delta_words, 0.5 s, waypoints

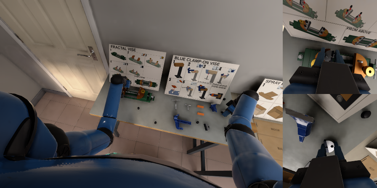R 604 803 351, -1 100 -1, 81 1 59, 29. L -113 743 559, 12 85 51, 98 0 -22, 34. Base. Camera 1716, 0 84 54, 100 0 0

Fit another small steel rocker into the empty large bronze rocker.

R left 3 up 41 tipaway 0 close 29 L up 35 B500500500
